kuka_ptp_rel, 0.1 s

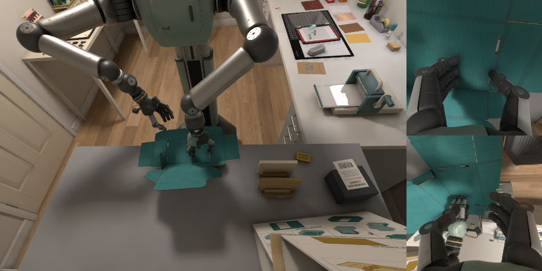R joints 98 51 -120 132 -37 -15 -20, 418 -88 946, 19 47 -86, -98 6 -19, 54, tips 0 -37 145, 23 36 146, 0 36 146, -23 36 146. L joints 92 14 -123 92 -57 2 83, 501 69 840, -1 -1 -100, -9 100 -1, 55, tips 0 37 145, 23 -36 147, 0 -36 147, -23 -36 147. Torso joints 788. Base. Camera 981 195 1666, -56 -12 -82, -5 99 -11

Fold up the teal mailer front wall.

R: PTP_REL {A1 -3.01, A2 0.49, A3 -1.98, A4 2.53, A5 4.25, A6 -8.25, A7 -8.42}
L: PTP_REL {A1 -0.27, A2 -0.10, A3 -0.12, A4 -0.27, A5 0.17, A6 -0.11, A7 -0.12}
L: GRIP(55.9)
SET_torso({t1 2.4})
